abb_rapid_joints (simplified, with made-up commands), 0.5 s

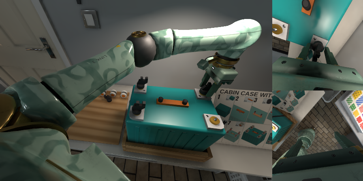R joints 117 -23 67 96 -2 159 29, 415 -391 500, 0 0 -100, 0 -100 0, 110. L joints 102 3 -87 54 130 -116 40, 588 20 299, 0 -1 -100, 77 64 0, 48. Torso joints 306. Base. Head 38 45. Camera 143 50 624, 56 43 -71, 61 -79 0
T_ROB_R: MoveAbsJ [116.8,-22.9,67.1,95.9,-2.0,159.0,28.5], v10, fine, tool0;
T_ROB_R: g_MoveTo 110.0;
T_ROB_L: MoveAbsJ [101.9,2.6,-87.2,53.6,129.7,-115.6,39.7], v10, fine, tool0;
T_ROB_L: g_MoveTo 48.4;
Set_torso [305.7];
Set_base [0.0,0.0,0.0];
Set_head [37.9,45.0];

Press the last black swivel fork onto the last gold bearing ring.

T_ROB_R: MoveAbsJ [116.8,-23.1,67.1,95.8,-2.0,159.1,28.6], v10, fine, tool0;
T_ROB_L: MoveAbsJ [107.1,9.4,-86.7,57.7,137.3,-122.3,44.0], v150, fine, tool0;
Set_base [0.0,0.1,0.0];
